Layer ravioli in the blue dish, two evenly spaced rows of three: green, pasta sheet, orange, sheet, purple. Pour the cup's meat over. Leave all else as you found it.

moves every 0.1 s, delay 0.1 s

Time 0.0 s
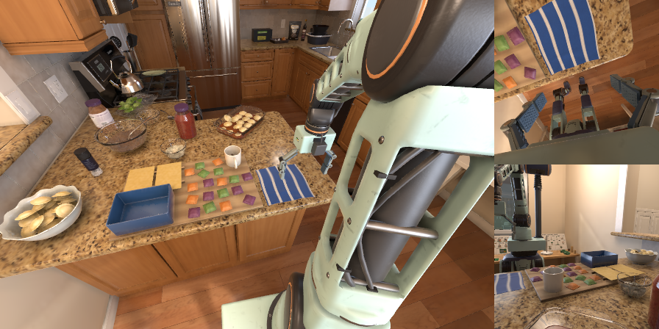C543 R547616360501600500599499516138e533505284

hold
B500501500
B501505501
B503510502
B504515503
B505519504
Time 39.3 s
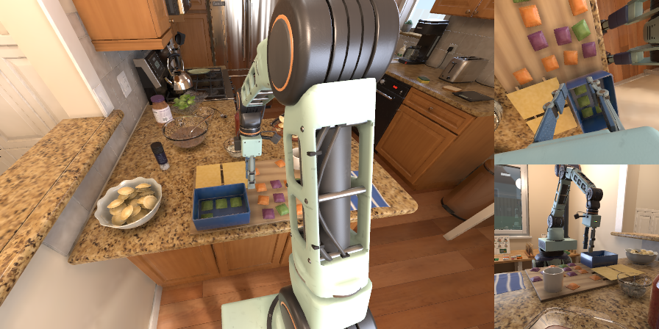C543 R505625366502599487511487402051e517512301

R552502521504502500500
R551502521504501500500
R552501521504501500500
R552501521504501500500
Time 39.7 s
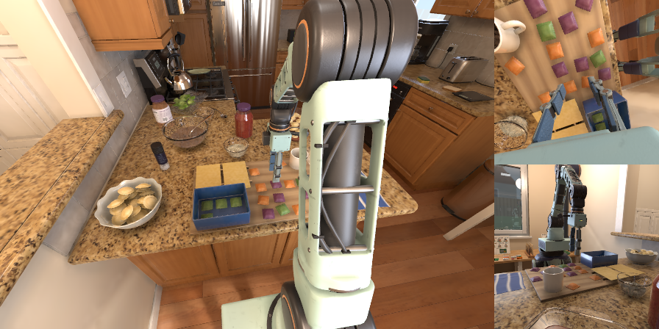C543 R528626375501600492509492401056e523513304

R553501521504502500500
R550504520504502500500
R543514518504501500500
R533525514503501500500
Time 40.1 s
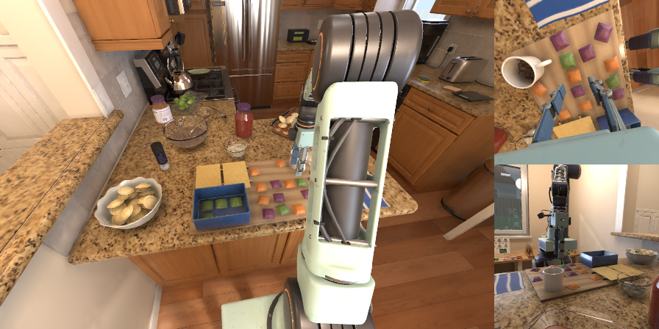C543 R550627383500600497506497400056e531516310

R519532507502501499500
R506532502e507509512
R499525500e505507508
R499517499e502505506
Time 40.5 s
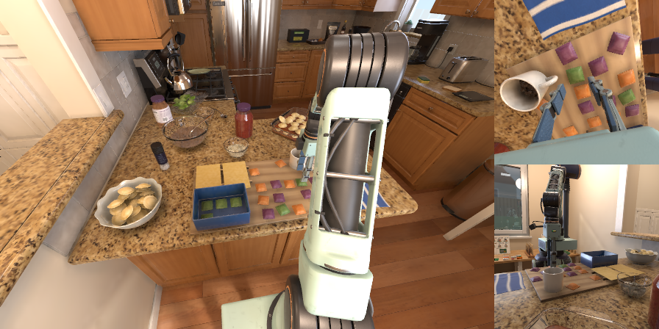C543 R557639386500600499506499400056e536522317

R499508500e499502502
hold
hold
hold
R503505500
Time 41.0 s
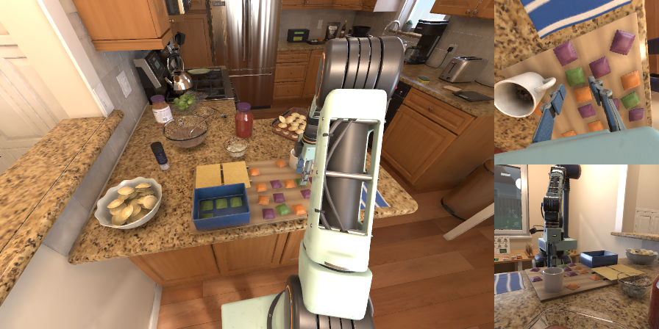C543 R557644386501600500506500400056e536523319

R505510501
R505513501
R504511500
R503509500500501500500
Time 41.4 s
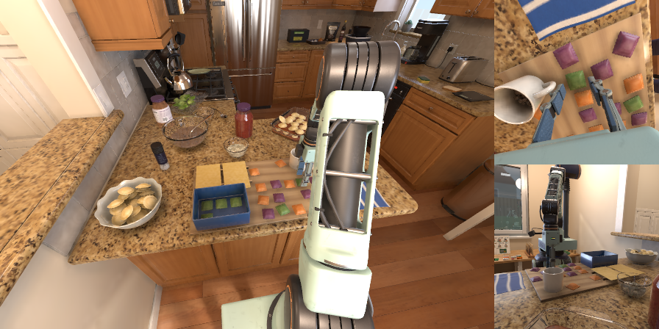C543 R558647387501600500506500400056e537525321

R502508500
R501507500
R500504500
R500502500
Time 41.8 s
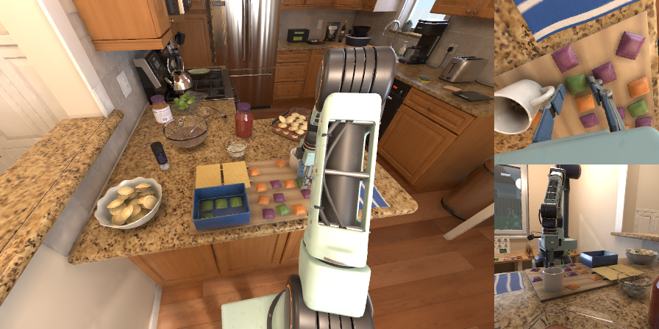C543 R560651387500600499505499400056e538527322

hold
R500501500500500500484
hold
hold
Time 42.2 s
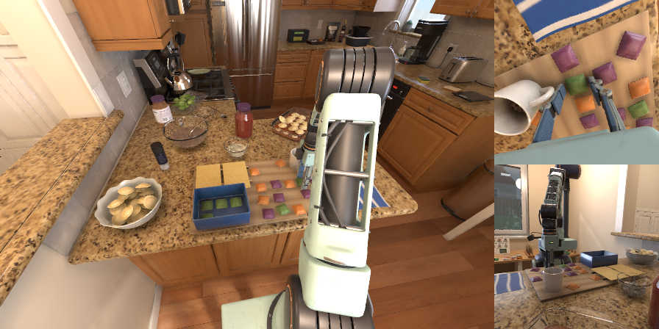C543 R560651387501600500505500400054e538527322

hold
hold
hold
R499490499
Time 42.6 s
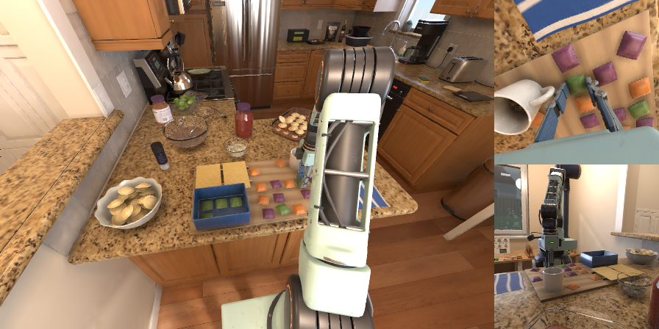C543 R560651387501600500505500400042e538527322

R496479498
R485471494499499500500
R472472488498498500500
R460478483496498500500
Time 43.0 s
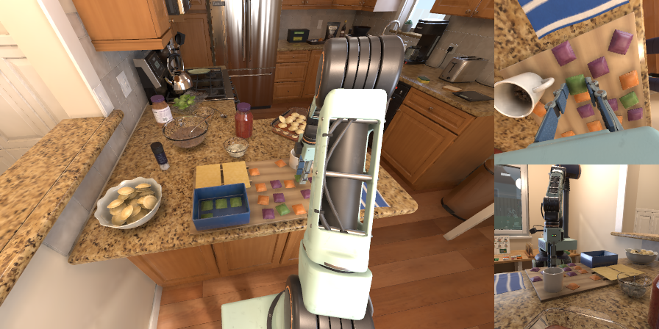C543 R557644385501600499505499400042e536523318

R455485481495499500500
R454488481496499499500
R453488480496498499500
R453487479496498500500
